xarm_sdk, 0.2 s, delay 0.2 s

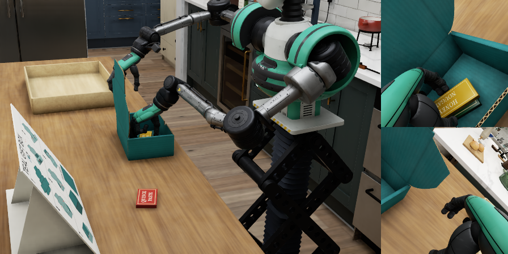R 470 -400 974, 2 0 -100, 98 18 2, 69, tips 15 5 124, 24 89 125, 6 89 125, -10 40 66, -22 39 60. L 458 -155 878, 0 0 -100, -94 35 0, 47, tips 15 -16 124, 23 -78 126, 7 -78 126, -10 -39 65, -22 -39 60. Base. Camera 821 1313 1552, -31 -87 -39, -94 33 2
right.set_servo_cartesian([469.6, -399.7, 974.4, 179.1, -0.1, 100.1])
right.set_gripper_position(614)
right.move_thumb(15.3, 4.8, 124.3)
right.move_index(23.8, 89.4, 125.5)
right.move_middle(6.0, 88.8, 125.1)
right.move_ring(-9.9, 40.2, 65.9)
right.move_little(-21.6, 38.9, 59.6)
left.set_servo_cartesian([457.6, -154.9, 877.6, 179.9, -0.2, -110.5])
left.set_gripper_position(418)
left.move_thumb(15.1, -15.6, 124.4)
left.move_index(23.4, -77.8, 125.5)
left.move_middle(6.7, -78.0, 125.6)
left.move_ring(-9.5, -39.4, 64.8)
left.move_little(-21.6, -39.1, 59.6)
base.move(0.0, 0.0, 0.0)

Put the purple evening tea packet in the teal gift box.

right.set_servo_cartesian([487.7, -415.1, 976.4, 179.1, -0.1, 91.7])
right.set_gripper_position(690)
right.move_thumb(15.3, 0.8, 124.3)
right.move_index(23.8, 93.4, 125.5)
right.move_middle(6.0, 93.8, 125.1)
right.move_ring(-10.0, 40.2, 65.7)
right.move_little(-21.5, 38.9, 59.7)
left.set_servo_cartesian([455.1, -154.1, 904.8, 179.9, -0.2, -110.5])
left.set_gripper_position(417)
left.move_thumb(14.8, -15.1, 124.4)
left.move_index(23.4, -77.9, 125.5)
left.move_middle(6.2, -78.5, 125.6)
left.move_ring(-9.5, -40.2, 65.1)
left.move_little(-21.5, -39.1, 60.0)
base.move(0.0, -0.1, 0.0)
